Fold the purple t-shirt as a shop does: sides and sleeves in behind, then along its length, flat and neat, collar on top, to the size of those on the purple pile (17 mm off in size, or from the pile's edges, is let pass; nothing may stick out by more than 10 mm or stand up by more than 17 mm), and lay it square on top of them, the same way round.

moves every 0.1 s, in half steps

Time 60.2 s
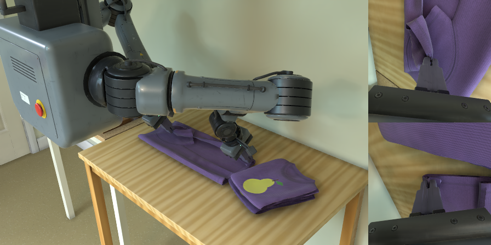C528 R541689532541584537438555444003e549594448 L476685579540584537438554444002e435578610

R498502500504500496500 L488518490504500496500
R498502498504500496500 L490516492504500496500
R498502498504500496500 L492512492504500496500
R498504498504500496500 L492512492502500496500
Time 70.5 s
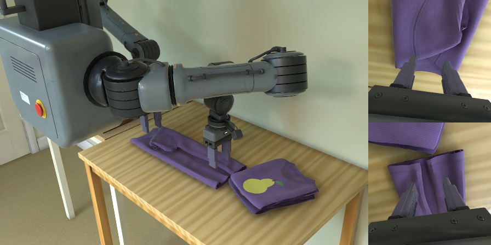C528 R517683520500600500426500432048e549585461 L459683581500600500426500432048e412575623

L500500500
hold
hold
R498504504 L500506500
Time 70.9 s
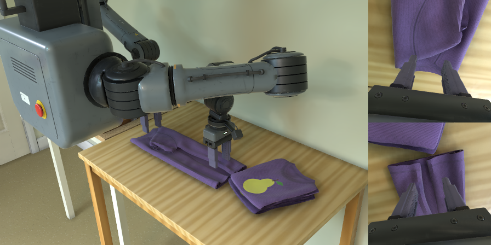C528 R517683520500600500426500432048e549585461 L459683581500600500426500432048e412574623

R494510508 L500510500
R490516512 L498514502
R490518514 L498516502
R488520516500502500500 L498520502
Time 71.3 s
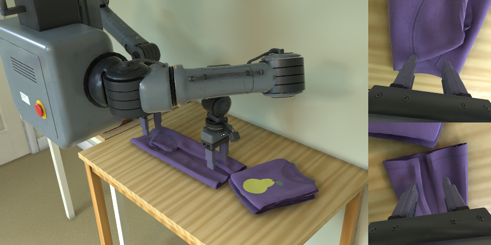C528 R515686523500600500426500432048e548587464 L459686581500600500426500432048e413576623

R488520516 L498522500498502500500
R488520516 L498520500
R488518516 L498518502
R492516512 L498516500
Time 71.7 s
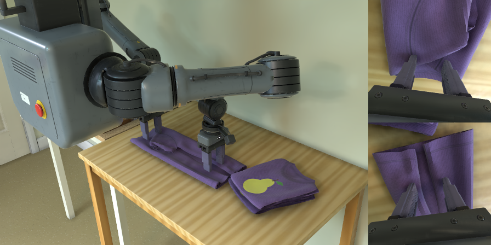C528 R512690526500600500426500433048e547591469 L458691581500600499426500433048e413579623

R494512510 L498512500
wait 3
R500500500
hold
hold
R500502500 L500502500
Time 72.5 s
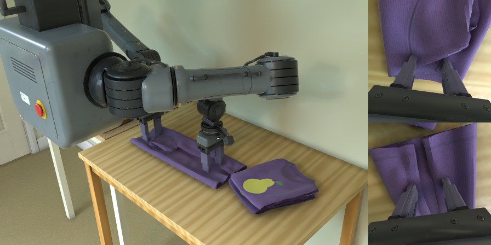C528 R512692527500600500426500433048e547592471 L458691581500600499426500433048e413581623

L500504500
R500504500
L500502500
R500502500 L500504500
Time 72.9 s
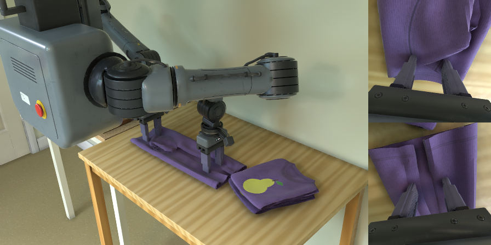C528 R512692527500600500426500433048e547592471 L458692581500600499426500433048e413581623

R500502500
hold
R498502498500500502506 L498502500500500502506
L498504498
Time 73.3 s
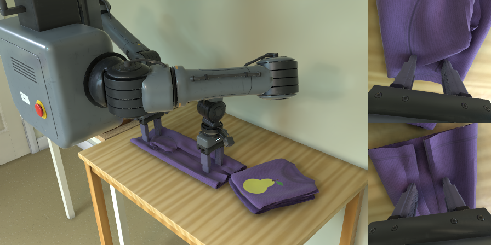C528 R512692527500600500426500433048e547592471 L458692581500600499426499433048e414581623

R498502498500500500512 L498502498500500500511
L496502498
R498502498500500500512 L496504496500500500516
R498502498 L496502496
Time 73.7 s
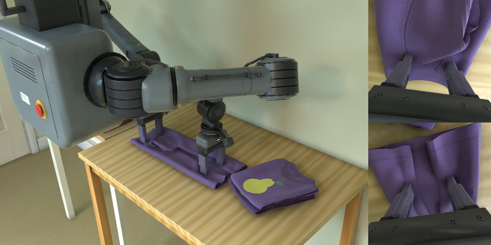C528 R511692527499600500426500433065e547592471 L458692581500600500426500433065e413581623

R498502498500500500506 L496502498500500500507
L496502496
R500502498500500500506 L496502496500500502506
R498504498
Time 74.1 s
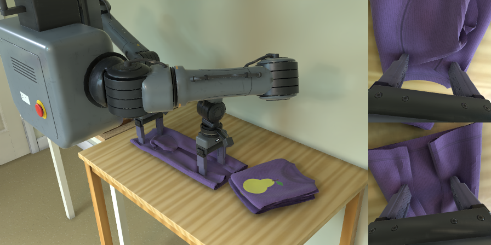C528 R511693527499600500426500433076e547592471 L457692580500600500426500433077e414581623

R498502498500500500506 L498502498500500500506
R498502498 L496502496
R498502498500500500506 L496502496500500500506
R498504496 L496502496
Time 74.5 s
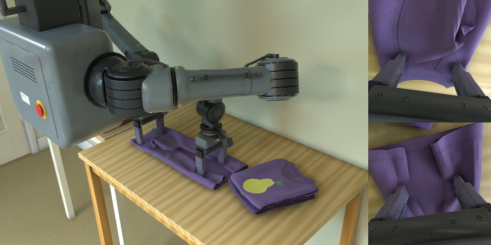C528 R511693526499600500426500433087e547593470 L457692580500600500426500433088e414581623

R498502496500500500507 L496504496500500502506
hold
L496502498
R498504498
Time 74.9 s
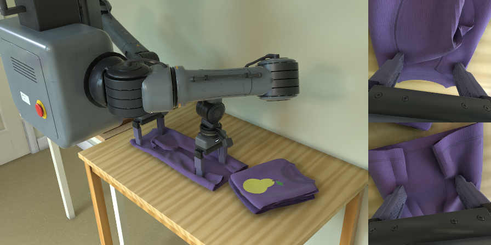C528 R510693526499600500426500433094e547593470 L456692580500600500426500433094e414581623

hold
L498502498
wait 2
R498492498 L498492498
R500482498498500500500 L498482498
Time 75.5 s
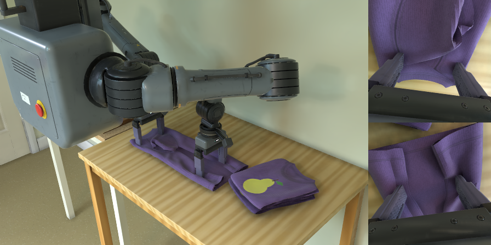C528 R510692526499600500426500433094e547592470 L456692579499600500426500433094e414581623

R500474500 L500474500498498500500
R500470502500498500500 L502470502
R504466500 L504470500
R506466494e500464496 L506470496e498490498
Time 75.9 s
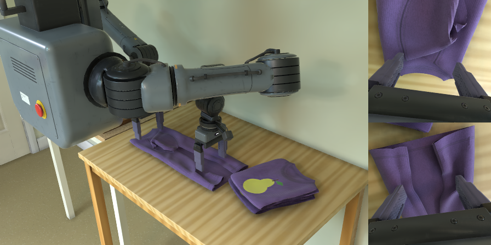C528 R511686526500600500426500432094e548589469 L456686579500600499426499432094e412577623

R510468488e500452492 L510468494e506476494
R514470486e500462484 L514470490
R518474482 L518474486
R518478478 L518478484
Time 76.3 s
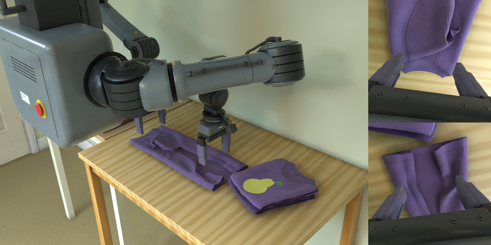C528 R514679523500600500426500432094e548581465 L459679577500600499426499432094e414573622

R516482480 L516482488
R514488486 L512486490
R506494492 L508492494
hold
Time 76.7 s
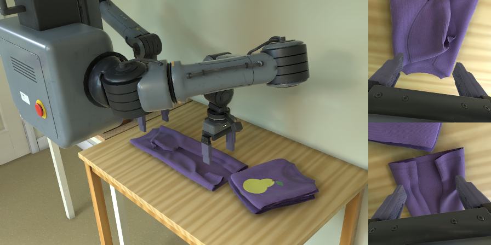C528 R516676519500600500426500432094e548579460 L462676575500600499426499432094e416571620

R500500500
hold
hold
hold
R488502512 L496504502500500498500
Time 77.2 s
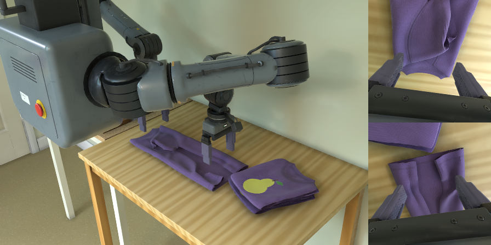C528 R516676519500600500426500432094e548579460 L462676575500600499426499432094e416571620

R478502526500500500494 L494508506502500498494
R468502536 L492512510
R464502540500500498488 L494514510500500500488
R460506544 L492516510
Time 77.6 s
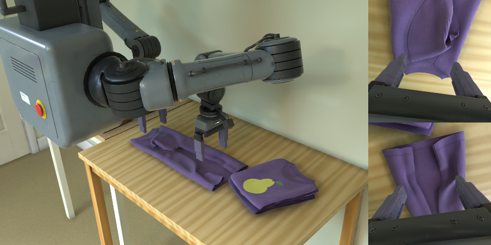C528 R510676526500600500426500432087e547580470 L461678576500600500426500432082e415573621

R456510548500500500489 L490518512502500498495
R456512550e481506566 L492520510
R456514548500500500495e475508568 L494522508502500500494
R458516546e473514564 L496522506
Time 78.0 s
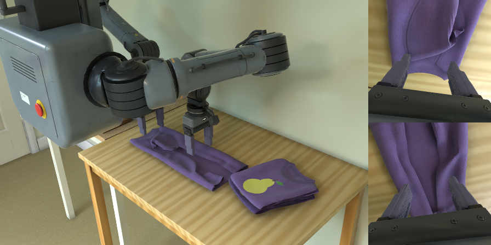C528 R500679537500600499426500432071e543582485 L459683579501600501426501432071e414575622

R458518546500500500496e473514560 L496522504500500498496
R464520542 L496522502
R468524536 L496522502
R472532528 L500520500
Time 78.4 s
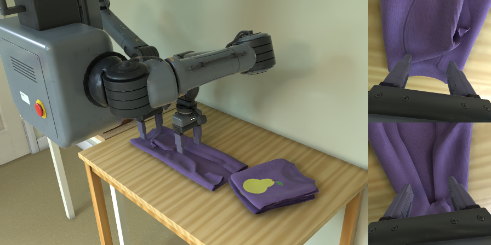C528 R492684546500600499426500432067e537586497 L458688579502600501426502432067e414579623

R478536524 L500518500
R484534518 L500516500
R488528514 L500512500
R492516508 L500506500
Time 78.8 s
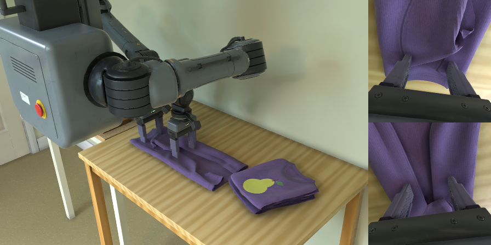C528 R488691550500600499426500432067e533591503 L458691579502600501426502432067e414581623

hold
hold
hold
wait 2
R500502500 L500502500
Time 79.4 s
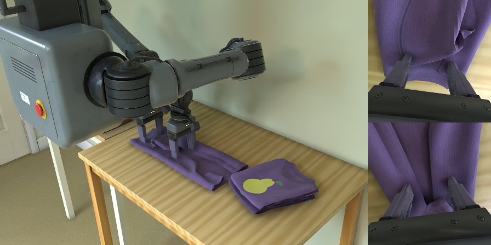C528 R488692551500600499426500432067e533592503 L458691579502600501426502432067e414581623

hold
R500504500
R500504500
R500504500 L500502500
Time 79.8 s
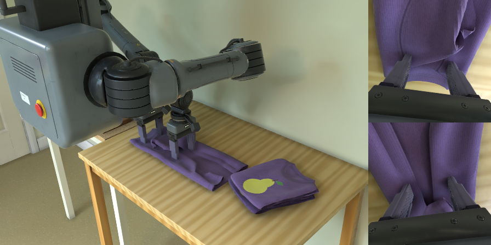C528 R488692551500600499426500432067e533592503 L458692579502600501426502432067e414581623

R500504500
R500504500
R500504500500500500505 L500500500500500500505
L500502500
R500502500500500500511 L498502500500500500511
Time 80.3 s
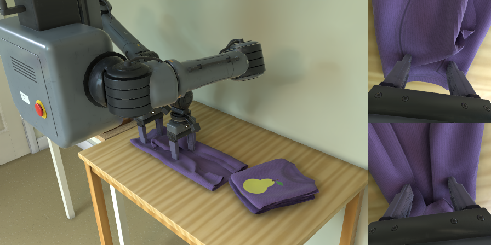C528 R488693551500600499426500432069e533592503 L458692579502600501426502432067e414581623

hold
R498502498500500500507 L498500498500500500516
L498502498
R498504498500500500505 L496502498500500500519
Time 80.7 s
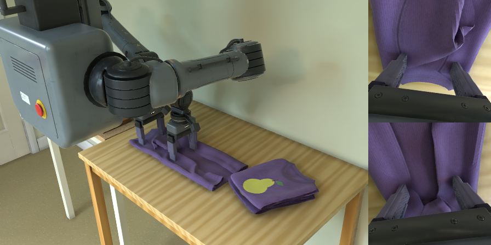C528 R487693551500600500426500432088e533592503 L458692579502600501426502432088e414582623

L496502498
R498502498500500500506 L496502498500500500506
hold
R500504498 L498502496
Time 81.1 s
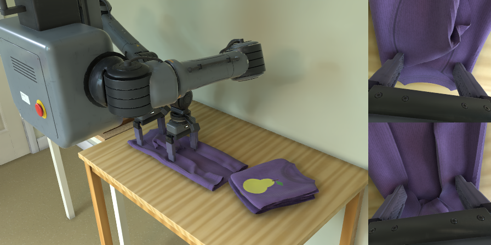C528 R487693551501600500426500432093e533592503 L458692579502600501426502432094e414582623

hold
L498502498
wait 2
R498494496 L498494500
R498486496 L498486500
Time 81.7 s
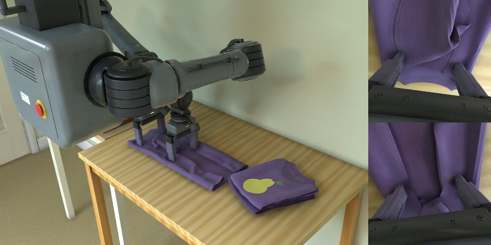C528 R487692550500600500426500432093e533592503 L457692579502600501426502432094e414582623

R500482500 L500482500
R500480502 L502480502
R500480500 L504482502
R502482500 L504482502
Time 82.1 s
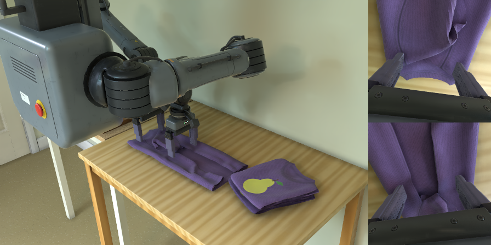C528 R487688550500600500426500432094e533590502 L457688579502600501426502432094e413579623

R502484500500498500500 L502484500500498502500
R500486500500494500486 L504484502500494502486
R500486494500486500500 L508484504500486500500
R502486490500478500483 L512484504500476500483
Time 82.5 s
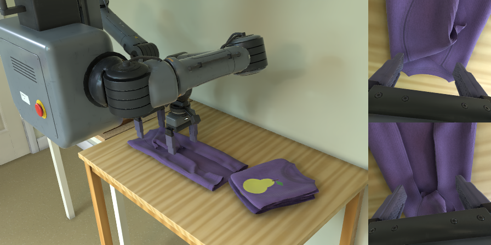C528 R487685550501600500430500428094e534587502 L458684579501600501430502428094e413577623

R504486486500474500500 L520484502500472500500
R506486480500472500500 L526482504500472500486
R508486474500472500492 L532482504500472500500
R508486468498472500493 L538482504500472500497
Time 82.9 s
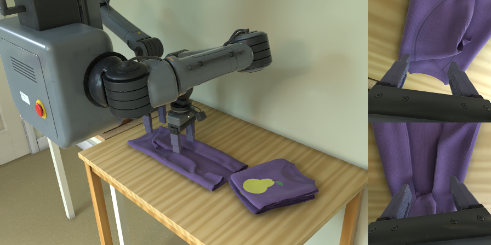C528 R489681546501600500447501415073e536584498 L464680580501600501447502415073e415576622

R510486464498472500500e516476474 L542484504498472500500
R510486462500472502496 L546484504498470500496
R512488460500472500500 L548486500500470502500
R512490458500470500497 L548486498500470500496
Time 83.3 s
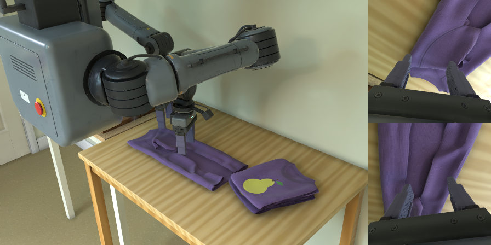C528 R491678537500600500466500406066e540580492 L474677581500600500468500405066e420575619

R512490462500470500500 L548486498500470500500
R512492464500470500496 L546488496500468500497
R512494468500470500500 L544492490500468500500
R510496470498470500496 L540494486500470500496
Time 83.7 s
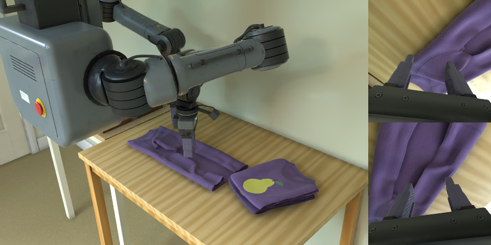C528 R494676529500600500489500401059e543578484 L484674580500600500492500400059e427575615

R508498476498472500500 L536496484500470500500
R508498482500472500497 L530500482500472500496
R508498486502472498500 L528500478500474502500e530502476
R508500486502474498496e502490488 L528500476500474502497e532490470
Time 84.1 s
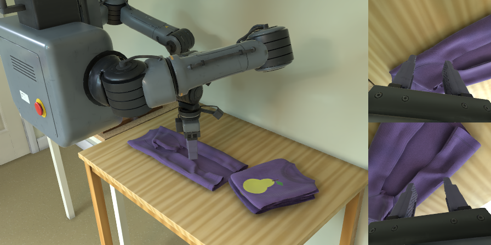C528 R496676525501600501511500401052e544577480 L491674576499600500513500401051e434577611

R508500486500476498500 L530500476500476500500
R510500488500476498496 L532500474500476500496
R508502488502474498500 L530502474498476502500e528500474
R508502488502474498497 L530502472498476502497e530490468
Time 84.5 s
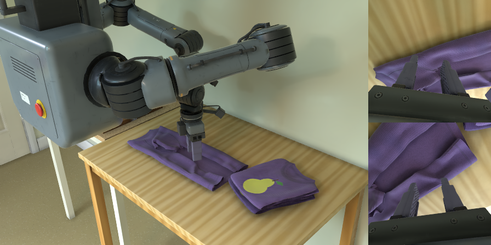C528 R497676522502600502530501405044e545576477 L498674570498600499532500405044e440576605

R506500488500476498500 L532502472500476500500e530498468
R506500490500476498500 L532504470500476500500e528506470
R506502492502476498500 L530504470500478502500
R506504492502478498500 L530504470500478502500
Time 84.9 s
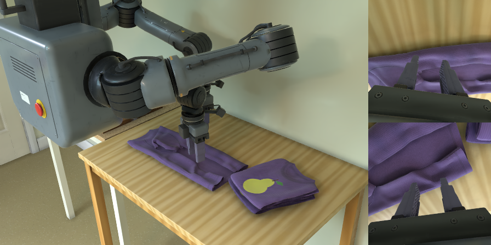C528 R499676520503600503547501412041e546575474 L505675564497600498548500412041e447577597

R506502492500478498500 L530504470500478500500
R504502492500478498500 L530504470500478500500
R504502494502478498500 L530506470500480500500
R504504494502478498500 L530506468500480500500
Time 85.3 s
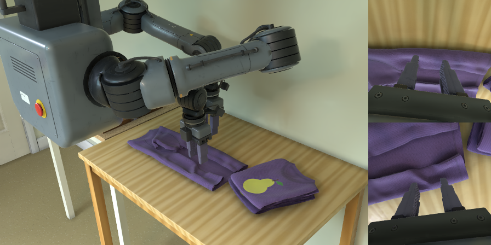C528 R500677518504600504561501421041e546575472 L511676557497600498562500422041e452580590

R504504496502480498500 L528506470498480502500
R502504498500482498500 L528508470498482502500
R502504496500482498500 L528508472500482500500
R502504496500482498500 L526508472500482500500
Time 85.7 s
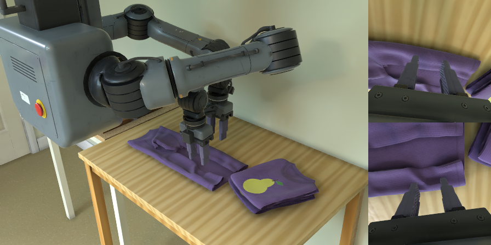C528 R501678517505600506572500431041e547576471 L518677551496600496573500431041e457583582

R502504498502482498500 L524510472500484500500
R502504500502484500500 L522508474500486500500
R500502498500490500500 L514504484500492500500
hold
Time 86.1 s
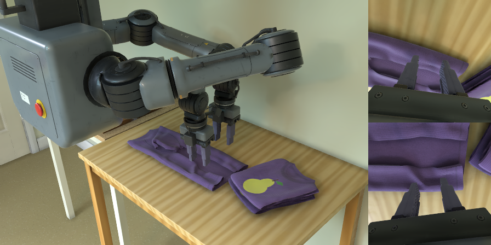C528 R501679517505600507580500440041e547576470 L522679545496600496579500439041e460586575

hold
hold
B500500499
B501500489
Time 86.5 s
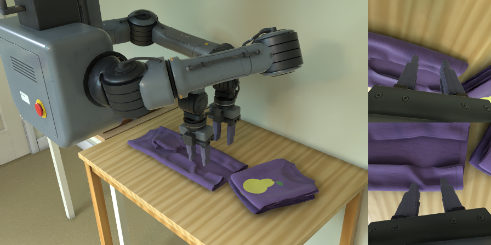C528 R501679517505600507580500440041e547576470 L522679545497600496579500439041e461586575

B503500472
L502500498 B506500456
B507500448
B506500451
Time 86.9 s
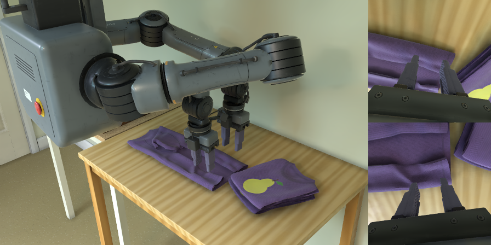C528 R505679508506600506572500431041e545576456 L530679534496600496571500430041e472586571

B504501465
B502501484
hold
hold
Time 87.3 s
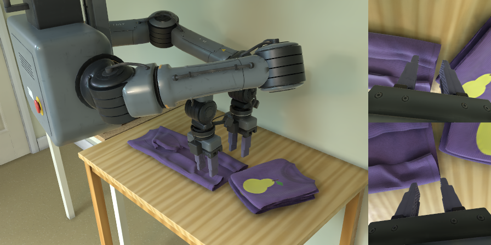C528 R506679503506600506567500426041e543576448 L533679527496600497567500425041e477586568

hold
hold
hold
R500504500 L500504500
